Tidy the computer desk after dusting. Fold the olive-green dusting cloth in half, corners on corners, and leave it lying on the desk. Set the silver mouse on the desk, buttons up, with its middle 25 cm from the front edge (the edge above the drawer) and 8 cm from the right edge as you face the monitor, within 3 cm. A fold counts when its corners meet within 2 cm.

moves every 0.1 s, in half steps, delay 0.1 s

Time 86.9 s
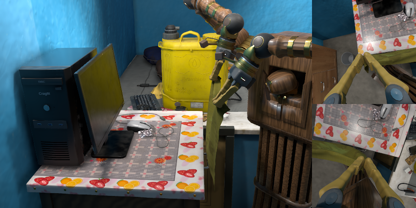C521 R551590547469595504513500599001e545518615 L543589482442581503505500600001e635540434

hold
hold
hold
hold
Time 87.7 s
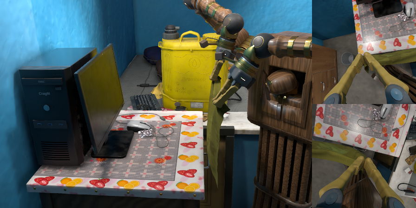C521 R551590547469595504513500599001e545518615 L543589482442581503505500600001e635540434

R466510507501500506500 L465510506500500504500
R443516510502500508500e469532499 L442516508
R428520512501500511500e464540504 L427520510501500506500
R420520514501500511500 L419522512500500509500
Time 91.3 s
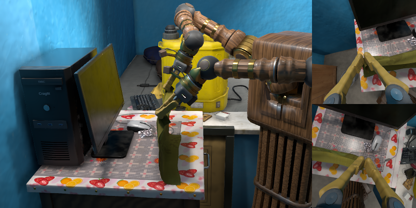C521 R506599553451587507513500599001e536535626 L498599488429570506509500600001e608555453

R557498495499502494500 L551498496499500494500
R568498494498504492500 L562498495500502491500
R575500495499504489500 L568498494500502491500
R577500494499504489500 L570500493499502489500
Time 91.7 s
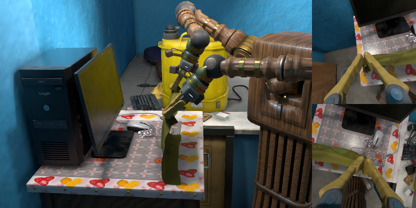C521 R514599552453588507515500599001e537533624 L504599487431572506509500600001e611553450

R577500494499504489500 L568500494499502489500
R573498494498504492500e494484459 L564500496499502489500
R560498496498504492500 L552500497
R545498496 L539500499
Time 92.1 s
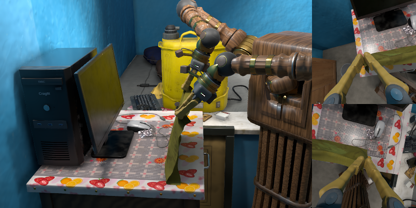C521 R525599551458590507517500599001e537529621 L514599485435575507510500600001e616550445

L525498501498500496500
hold
R507500501
L505500502
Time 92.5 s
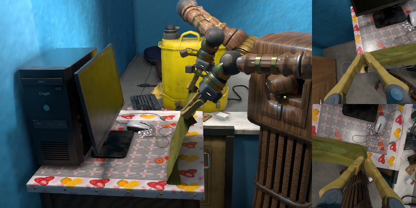C521 R529599550460591507518500598001e538528619 L518599485436577506510500599001e619549443

hold
R504498503
hold
hold
hold
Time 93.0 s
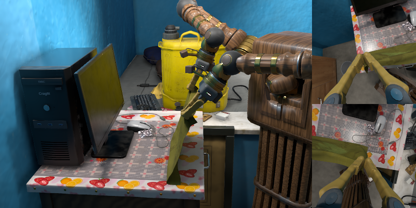C521 R530600550460591507518500598001e538528619 L518599485436577506510500599001e619549443

hold
hold
hold
hold
R504498503
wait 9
R518502500500500496500 L518502500501500497500
R536506496498500492500 L534508497500500496500
R554512492498500486500 L555512494500500491500e513518481
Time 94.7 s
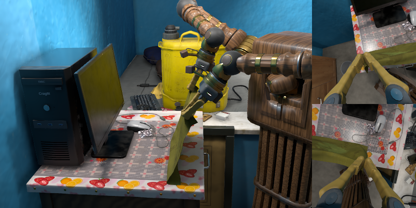C521 R530600550461592507518500598001e538528619 L519599485437577507510500599001e619549442

R566516491497500484500 L566516491499500489500e521518474
R568518490496500482500 L569518491498500487500
R566518491496500482500 L566518491498500487500
R556514493497500484500 L555514494499500489500
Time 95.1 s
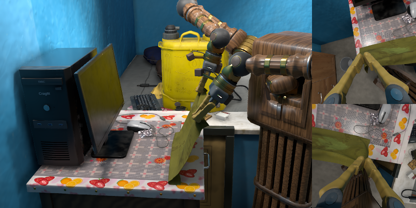C521 R540603548468595506517500598001e537527616 L528602483441580506510500599001e624549438

R542510495498500487500 L542510495
R528504498 L526506499
hold
L508500503499500498500
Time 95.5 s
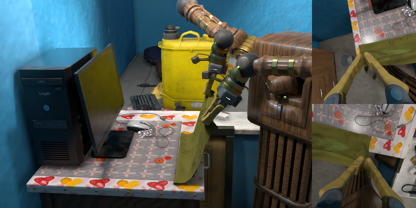C521 R546604547474596505518500598001e537526613 L534604482444583506510499599001e627549436

hold
L504498503
hold
hold
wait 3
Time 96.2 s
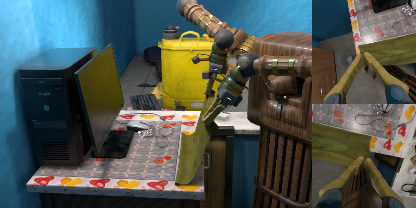C521 R546604547475597505517500598001e537526613 L534604482444583506510500599001e627548436

hold
hold
hold
hold
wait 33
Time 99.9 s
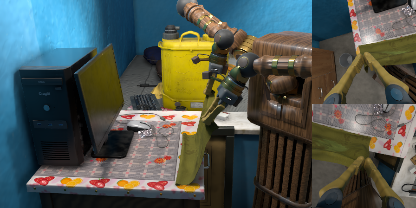C521 R546604547475597505517500598001e537526613 L534604482444583506510500599001e627548436

hold
hold
hold
hold
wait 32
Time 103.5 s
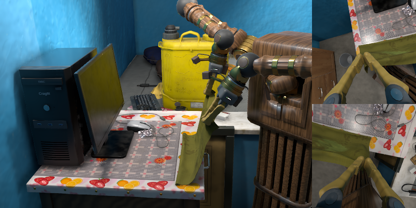C521 R546604547475597505517500598001e537526613 L534604482444583506510500599001e627548436

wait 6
R509482500 L512482503
R517464499500498500500 L522462500
R525442497500496500500e506486495 L533440500
R532428498500494500500e511484495 L541428498500498500500
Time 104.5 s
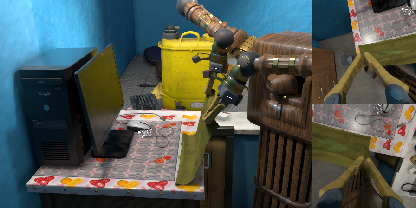C521 R547603547475597505517500599001e538525614 L535602482444583506510500599001e628547435

R532428498 L544428499
R532434498500496500500 L544436499
R532454498500496500500 L540454501500498500500
R530474497 L535476499
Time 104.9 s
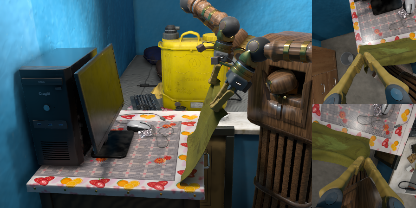C521 R551592547474597504515500599001e542521615 L541591481444583505509500600001e634542434

R521502499499498498500 L525504501
R513524500 L513524500
R504544503500500496500 L503544501
R495554504500500496500 L495554503
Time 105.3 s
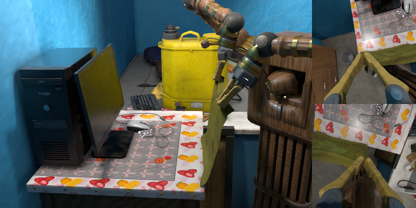C521 R554590546474597503513500599001e543519614 L546590481444583505508500600001e638541433

R491558504e461536474 L488560503
R488556503498500496500e461538479 L487558504
R491546504498500496500 L489548505
R493534503 L493534503
